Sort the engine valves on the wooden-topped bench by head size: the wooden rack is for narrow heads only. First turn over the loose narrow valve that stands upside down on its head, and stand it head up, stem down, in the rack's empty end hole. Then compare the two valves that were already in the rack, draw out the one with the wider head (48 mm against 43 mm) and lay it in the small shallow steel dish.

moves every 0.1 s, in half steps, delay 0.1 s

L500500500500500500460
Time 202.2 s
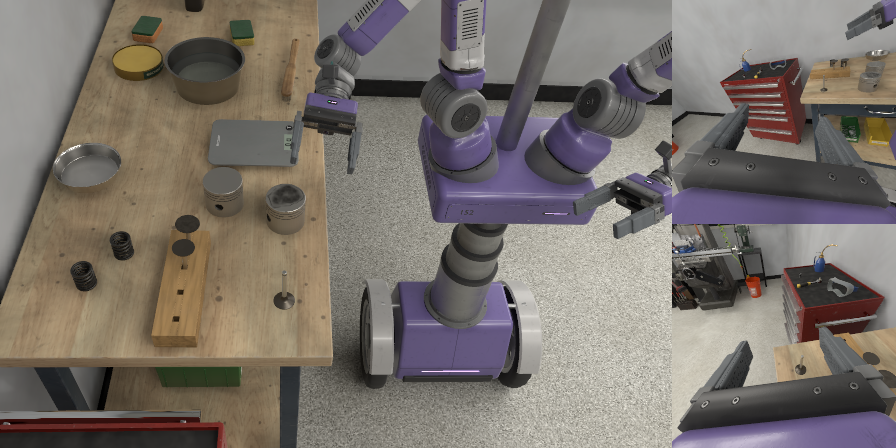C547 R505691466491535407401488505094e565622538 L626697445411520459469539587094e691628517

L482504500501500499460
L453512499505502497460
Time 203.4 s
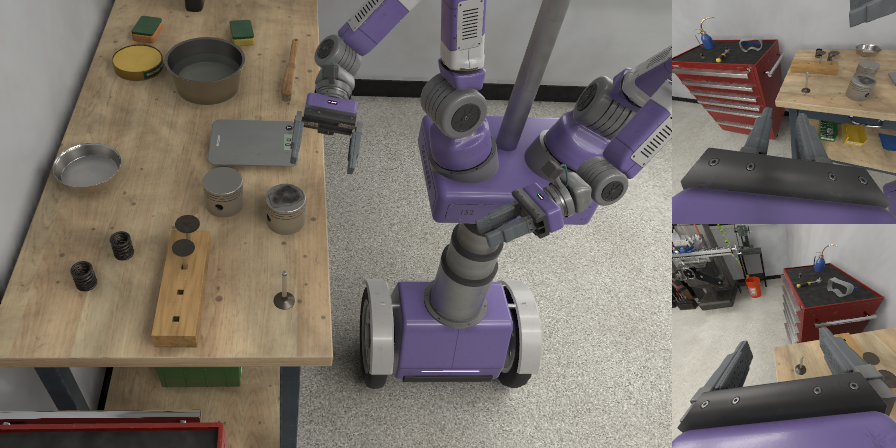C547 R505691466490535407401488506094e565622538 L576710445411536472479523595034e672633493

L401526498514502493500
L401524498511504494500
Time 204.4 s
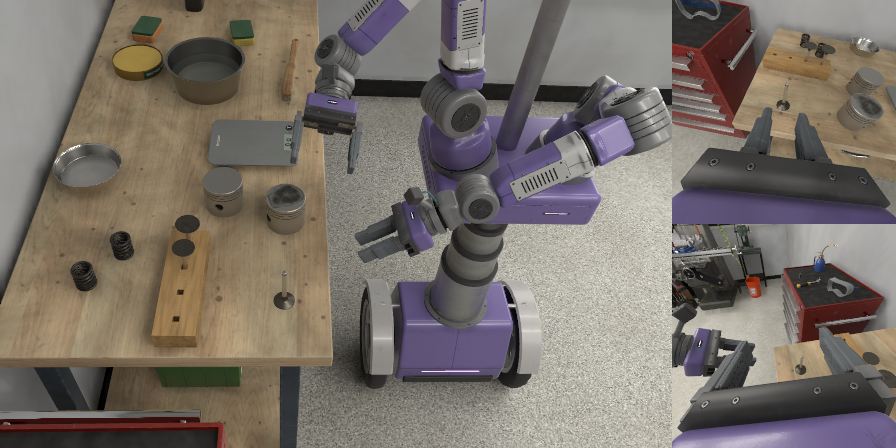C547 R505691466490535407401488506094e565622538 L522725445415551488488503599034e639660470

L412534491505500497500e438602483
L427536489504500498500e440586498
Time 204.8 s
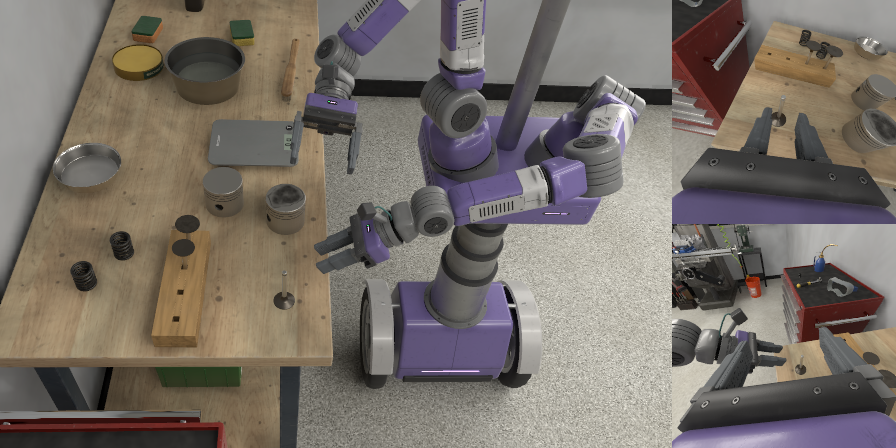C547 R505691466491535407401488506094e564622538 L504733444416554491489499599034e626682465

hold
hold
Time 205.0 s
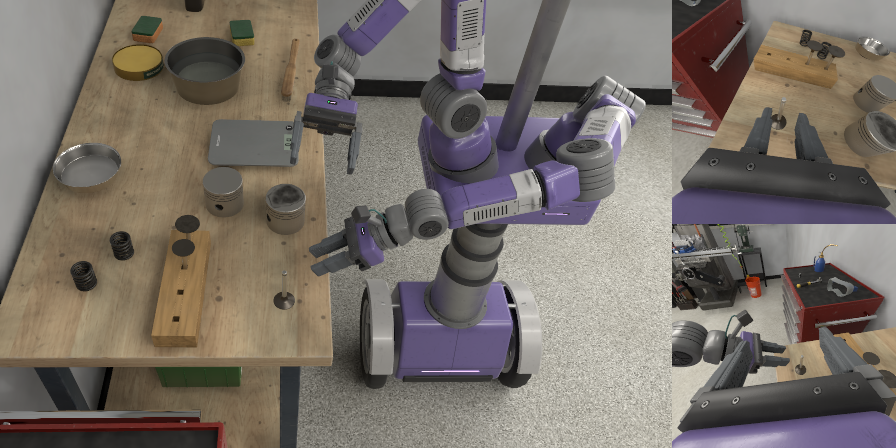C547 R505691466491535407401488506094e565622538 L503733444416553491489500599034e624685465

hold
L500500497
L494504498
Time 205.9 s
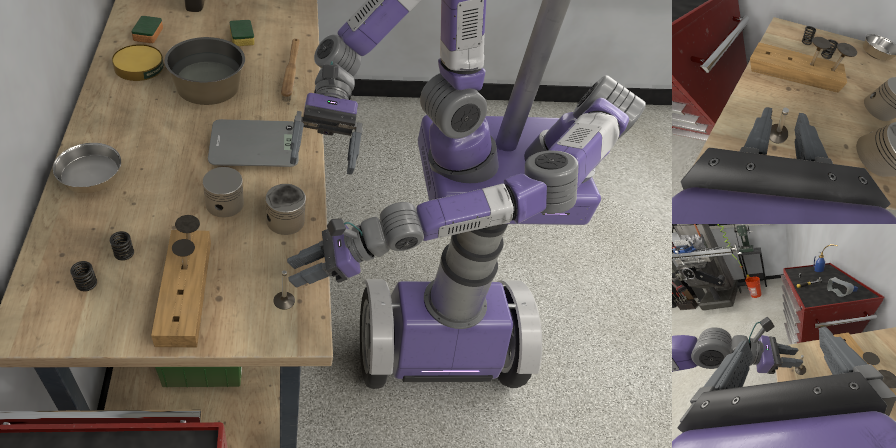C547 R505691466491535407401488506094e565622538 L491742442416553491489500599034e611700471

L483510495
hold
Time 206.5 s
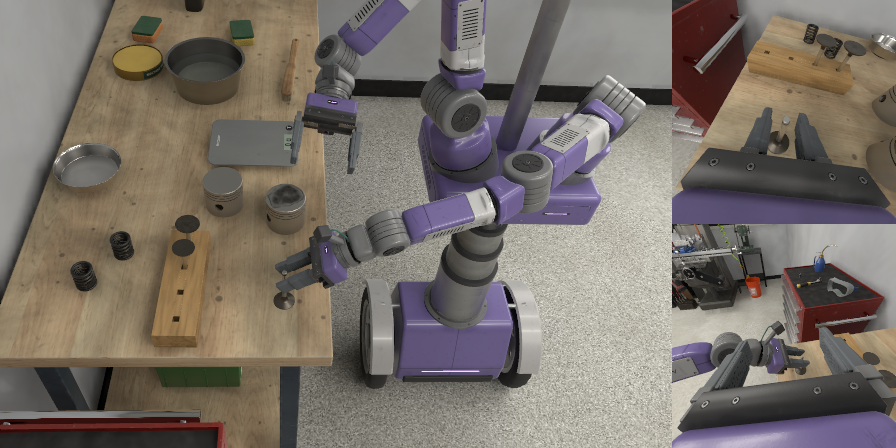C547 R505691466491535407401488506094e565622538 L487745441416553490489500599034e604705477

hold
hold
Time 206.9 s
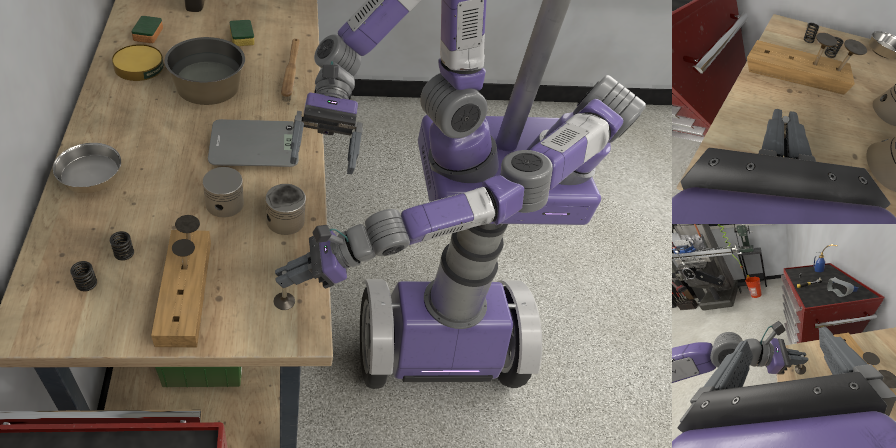C547 R505691466491535407401488505094e565622538 L487745441416554490489500599008e604705478

hold
R497504500501504493460 L500470500504498501500
R493506499500508484460 L501444501510494501500
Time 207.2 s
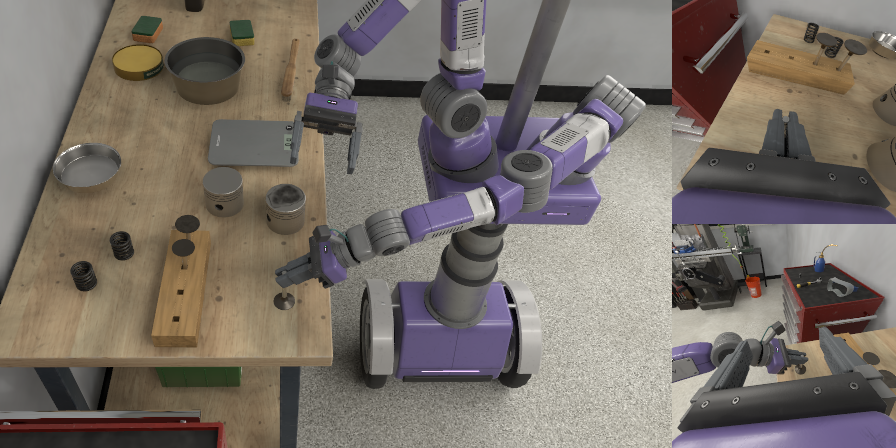C547 R505691466491535407401488505094e565622538 L487745441416554490489500599008e604705478

R491508498500510479460 L503450500519486503500
R490512496501512474500 L501470501527480503500
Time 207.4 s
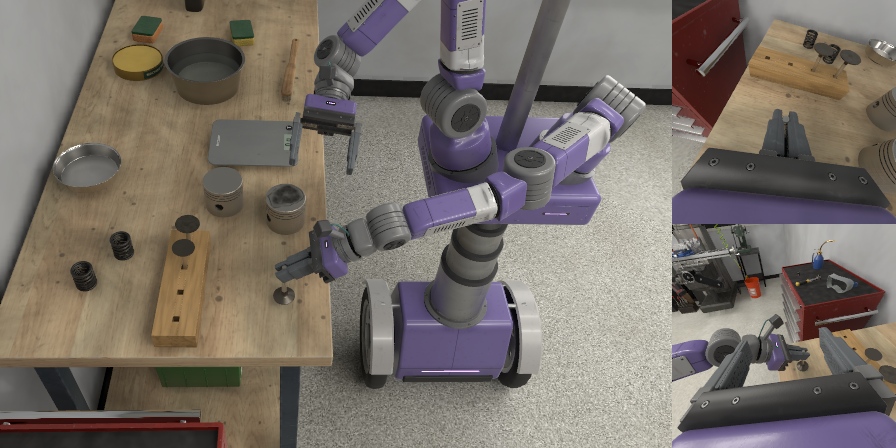C547 R504692466490536407401494508094e564622538 L487739441416554490487497599008e605701477

R487514497501514472500 L503484500530478502500
R487514497501514472460 L503490500530478502500
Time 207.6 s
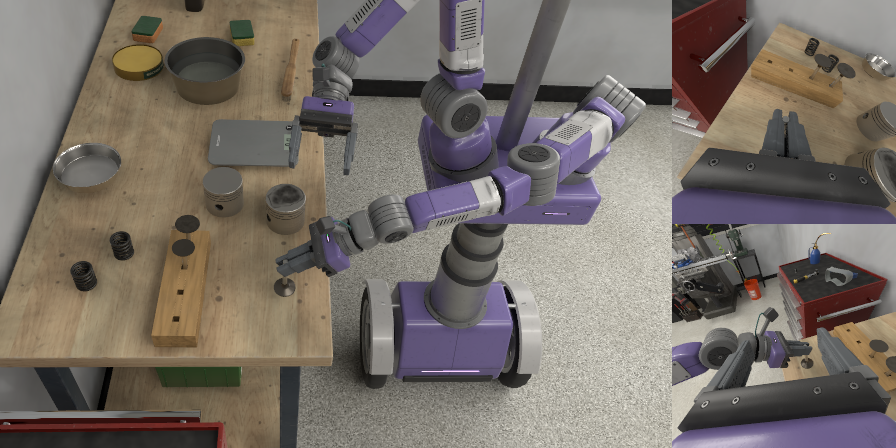C547 R503693465489537408401503513081e563622537 L487736442416554490479487597008e606699476

R489512498501514472467 L503494500530478502500
R489510498500514473500 L503492500531478504500
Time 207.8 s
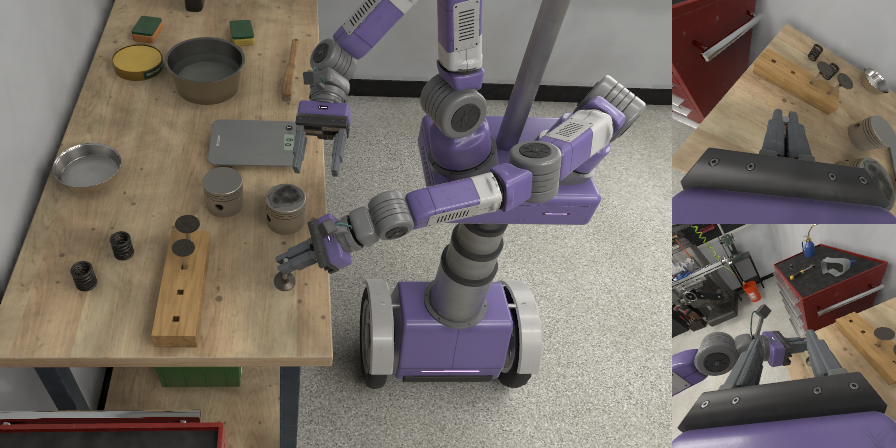C547 R502695465489539409403514518053e561622537 L488735442417554489472476593008e606697476

R489512498501514474500 L503492500531478504500
R490512496503514473500 L503492500531478501500
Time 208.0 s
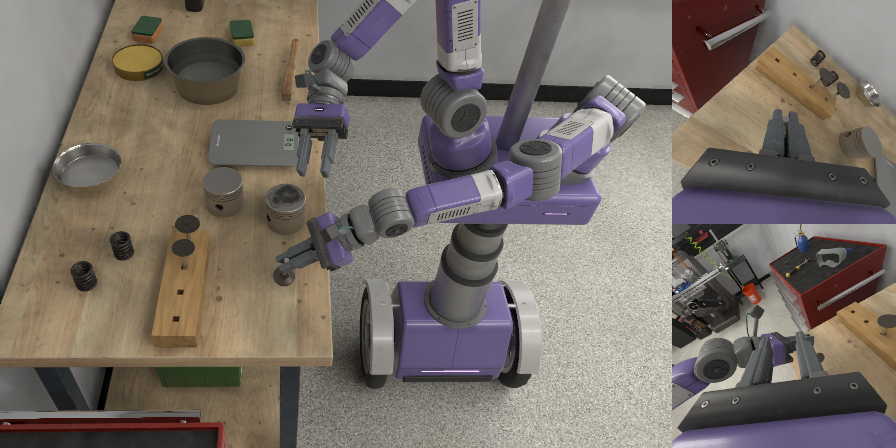C547 R500696465488540409406524523034e560622536 L488734442417555488464465587008e606696476

R490512496501514472500 L503492503531478501500
R489512498501512472500 L504492501530478502500
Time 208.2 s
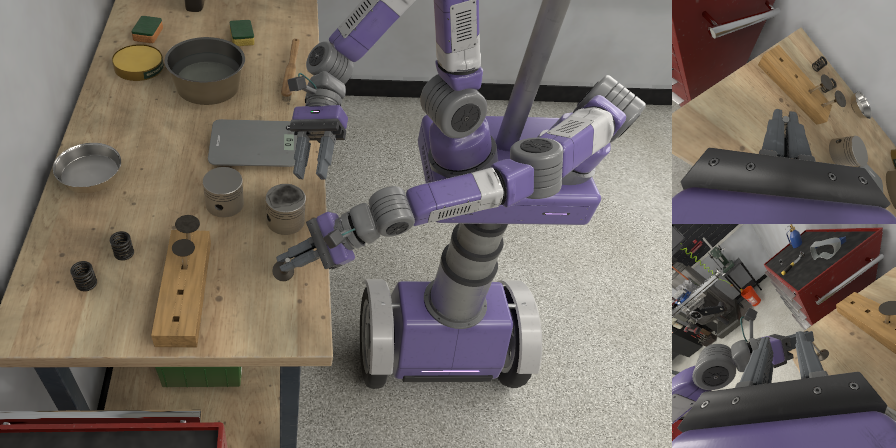C547 R499697464487542410410533528034e559623536 L488733442418556488458455578008e606694476

R489512498500512473500 L503494500530478502500
R489512498501514474500 L503492500530478502500
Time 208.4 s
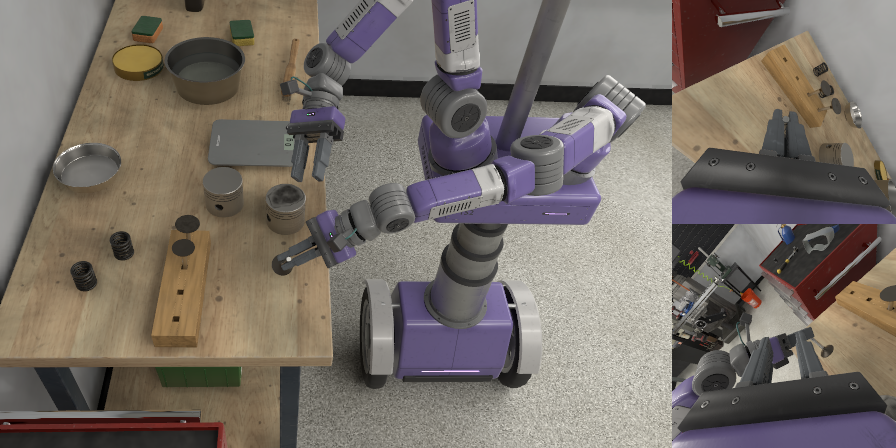C547 R498699464488544411416543533034e557623535 L489732442418556487452446569008e606693476

R489514498503514473500 L501492501530478502500
R490514496501514472500 L503492503531478504500
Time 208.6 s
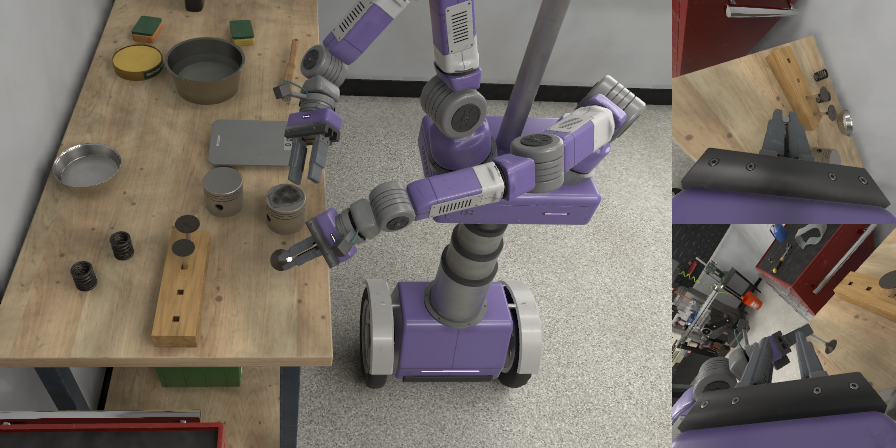C547 R496700464488545412422551537034e556623535 L489732442419557487447438558008e606692477

R489512498501514472500 L504494501533478502500
R489512498501514474500 L503492500531478501500
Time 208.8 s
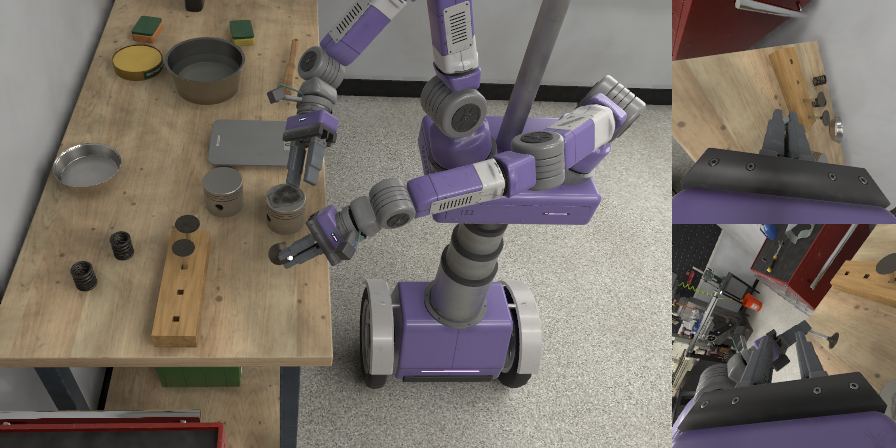C547 R495702463488547413430559541034e554624534 L489731442419558487443431545008e606691477

R490512496501514474500 L503492500530478502500
R489512498501514472500 L503492500530478502500
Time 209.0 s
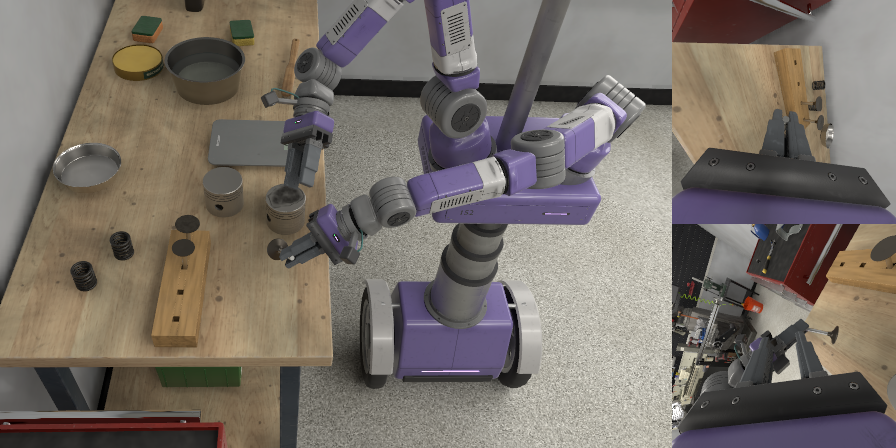C547 R494703463488549413439565545034e553624533 L490730442420559487440426532008e606690477

R489512498501512472500 L504494501530478502500
R489512498501512472500 L503492503531478504500
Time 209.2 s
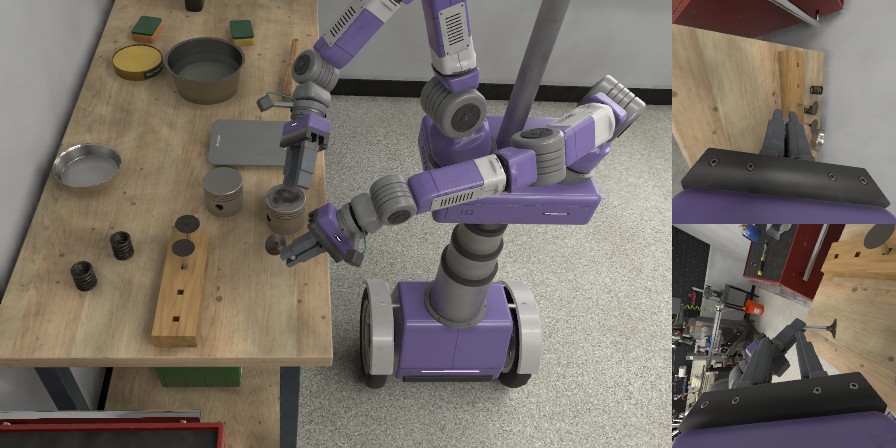C547 R493704463489550414449571548034e551624532 L490729442421560487439423518008e606689478

R489512498500514473500 L503492503531478504500
R491512498501514474500 L501492501531478501500
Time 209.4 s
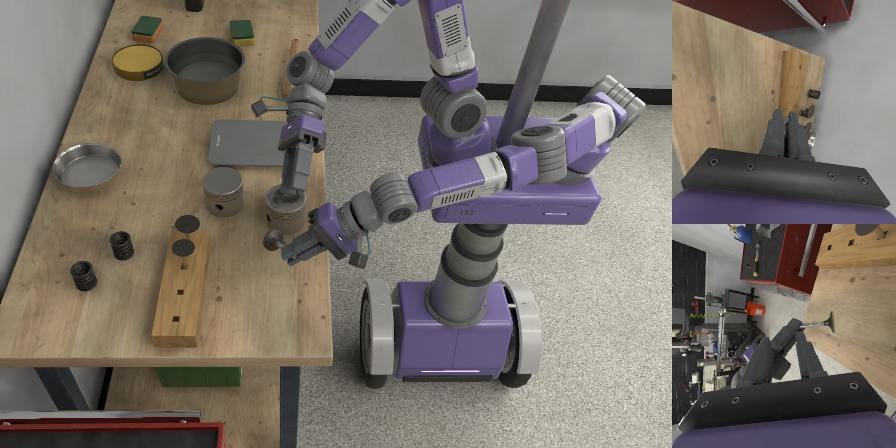C547 R492706462491552415459576550034e549625532 L490729442421560488439421503008e606688478

R491512498503514473500 L501492501531480501500
R490512496501514472500 L503494503530480502500
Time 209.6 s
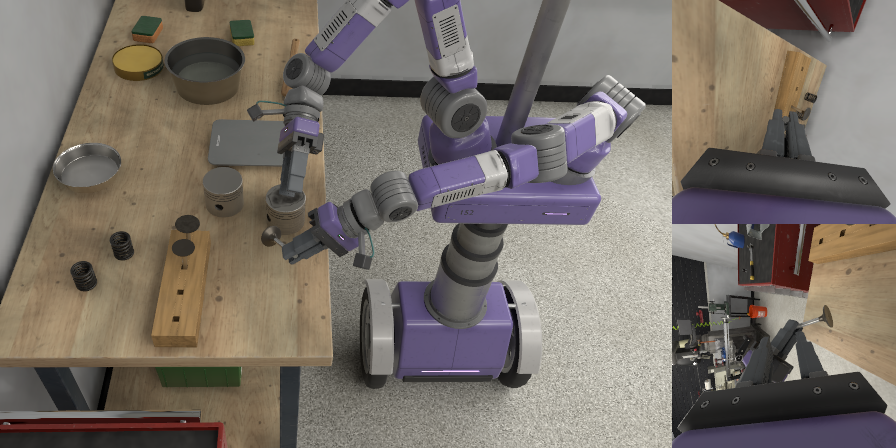C547 R491707462492553415470580552034e548626531 L490728442422561488440421489008e605687478

R490512496500514473500 L504494501530478502500
R490512496501514474500 L504492501531478504500
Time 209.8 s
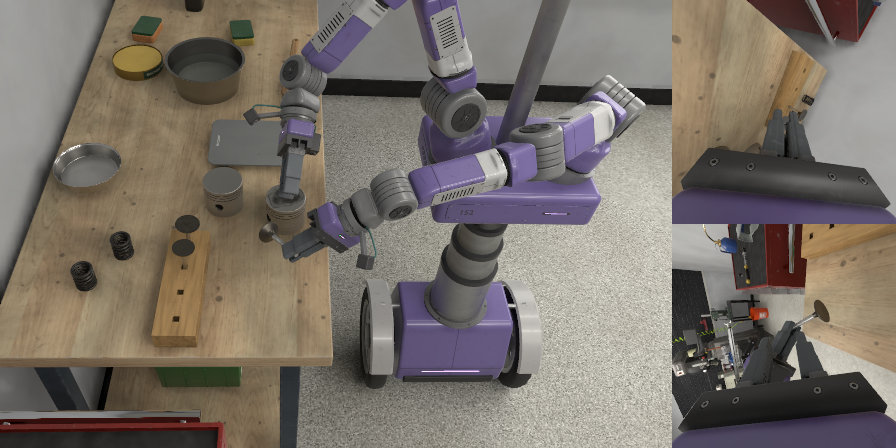C547 R490708462493554416482582554034e546626530 L491727443422562489442423475008e605687479

R490512499503512473500 L501492501531478504500
R490512496501512472500 L503494500530478502500
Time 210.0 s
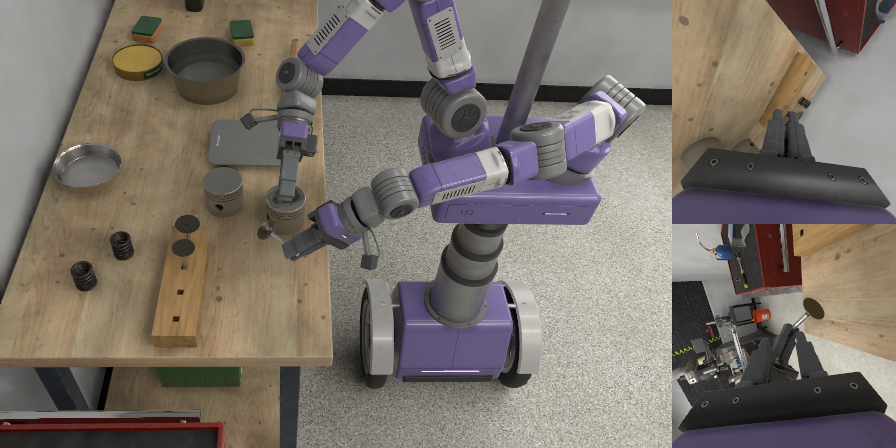C547 R488710461494555417493583555034e544627529 L491726443422562490446426461008e605686479

R489512498501514472500 L503494503531478501500
R490510496501514474500 L503492503530478502500
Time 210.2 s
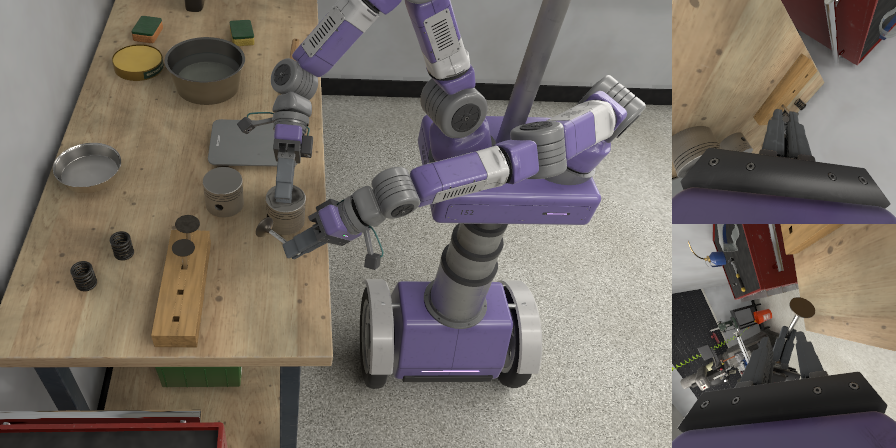C547 R487711461496556417505583556034e542628528 L491726443423563490450430448008e605686479

R493508499500512479500 L501492501526482501500
R496508499499508483500 L501494501520486502500
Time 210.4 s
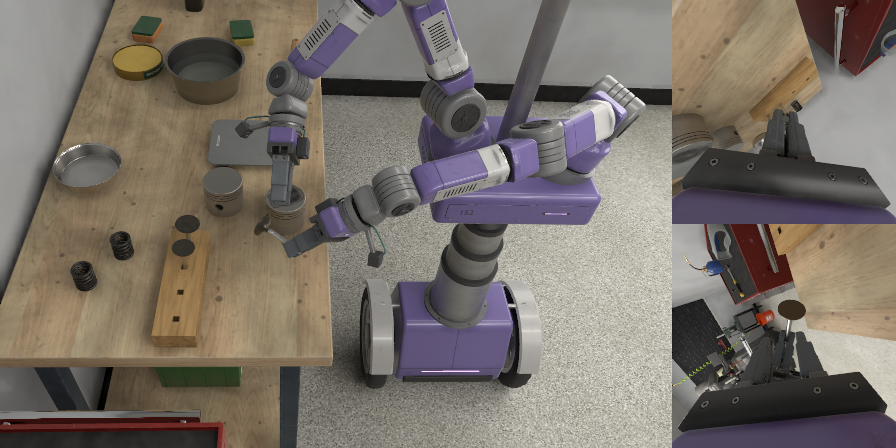C547 R486712461497557418516582555034e540629528 L492725443423563491455437436008e605685479

R496504499501504490500 L501496501511492502500
L500498500
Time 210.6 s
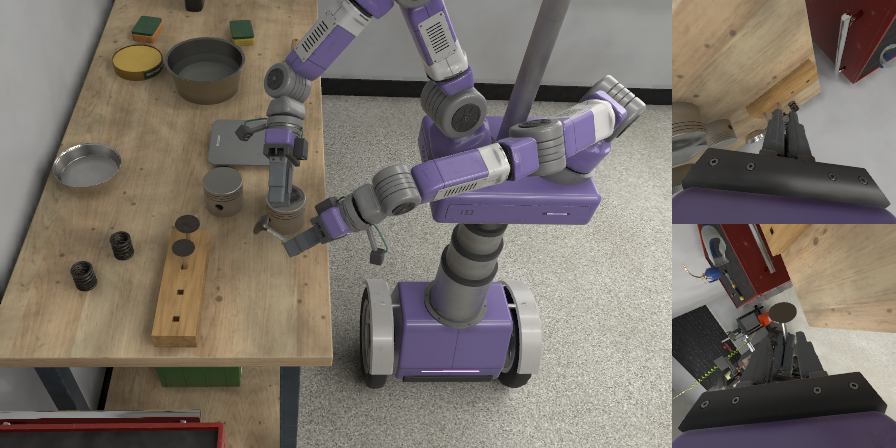C547 R486713461498556417523581554034e539629527 L492724443423564492459442429008e605685479

hold
hold
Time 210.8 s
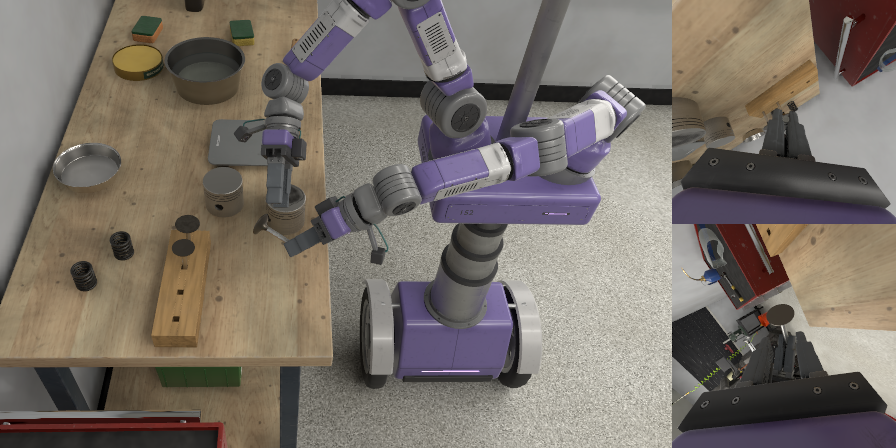C547 R485713461499557418525580555034e539630527 L492724443423563492461443428008e605685479

R500514479
R502528459499498499500
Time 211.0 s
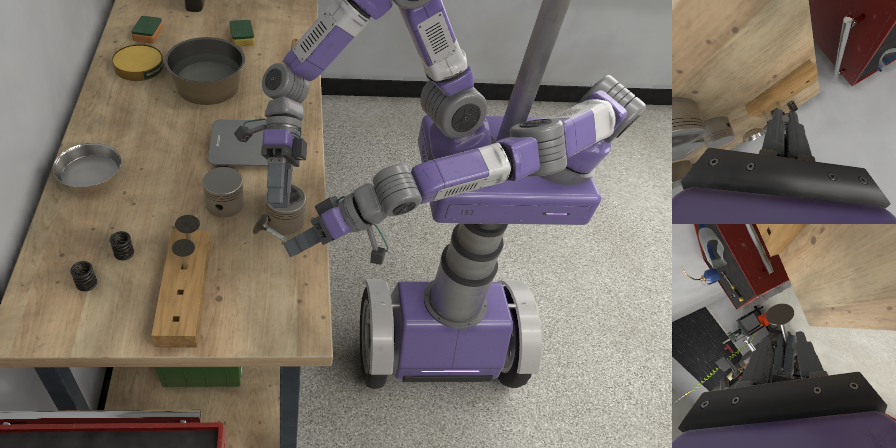C547 R485713461499557418525580555034e539630527 L492724443423563492460443428008e605685479

R501534450
R499532453
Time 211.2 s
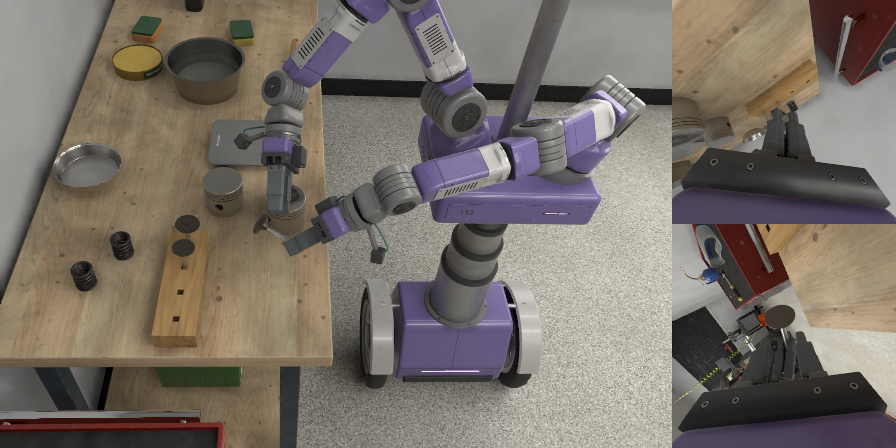C547 R486716456500557418525580555034e536631525 L492724443423563492460443428008e605685479

R502526462
R501520472
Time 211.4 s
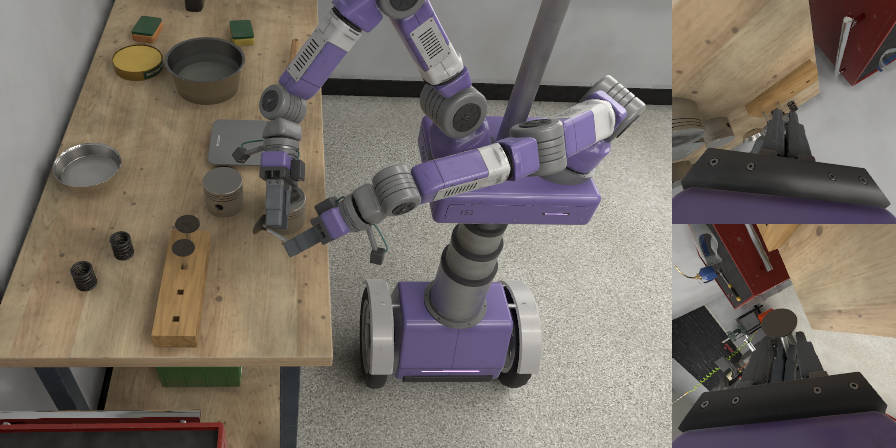C547 R485720451500556417525580555034e532633523 L492724443423563492460443428008e605685479

R502510483
R500504494
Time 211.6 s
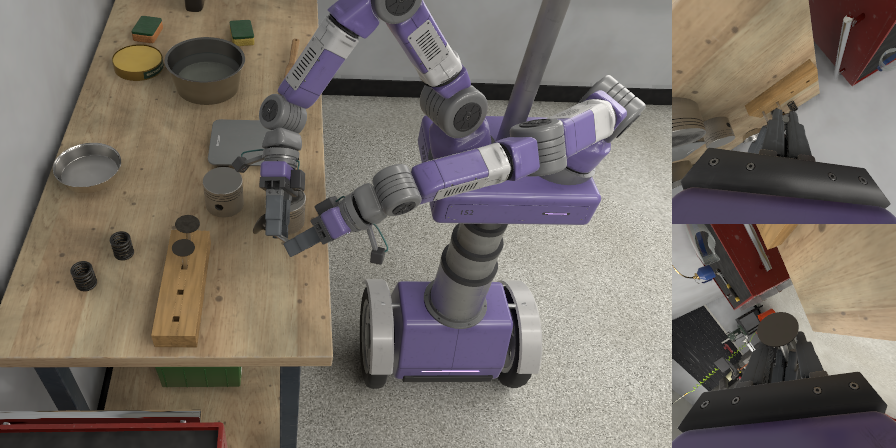C547 R485722448500556417525580555034e531635521 L492724443423563492460443428008e605685479

R500500500
R499500501500500500466
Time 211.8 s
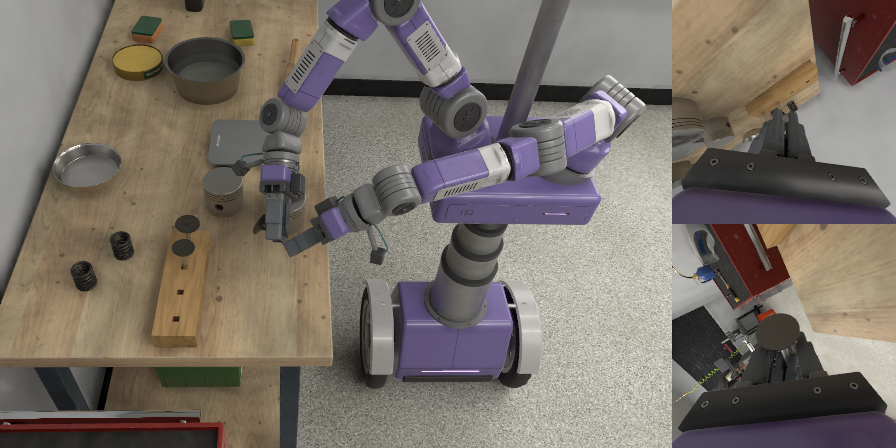C547 R486723447500556417525580555034e530635521 L492724443423563492460443428008e605685479

R500500500
hold
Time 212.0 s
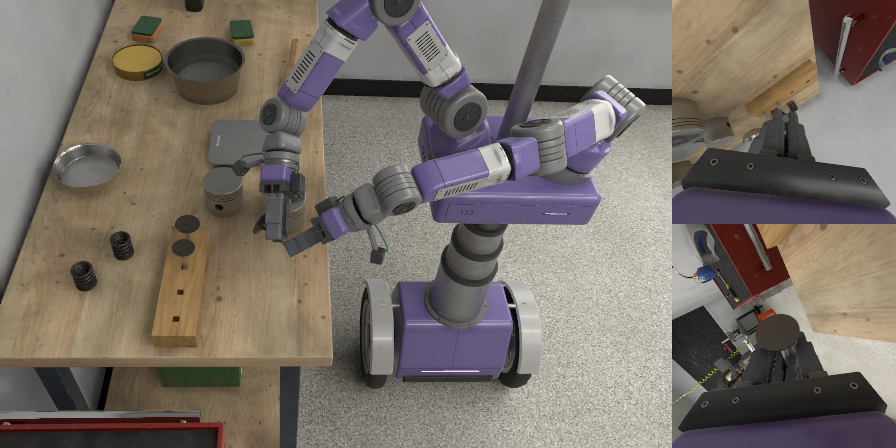C547 R485723447500556417525580555034e530635521 L492724443423563492460443428008e605685479

hold
hold
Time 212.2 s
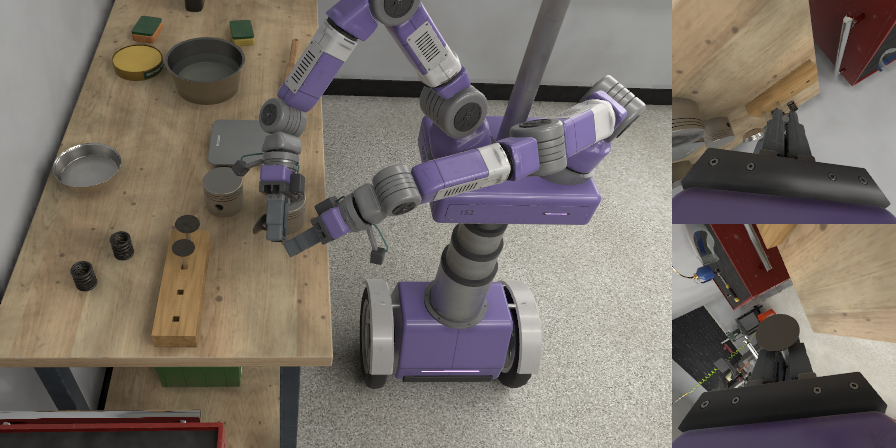C547 R485723447500556417525580555011e530635521 L492724443423563492460443428008e605685479

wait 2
R501500501500500500500
hold
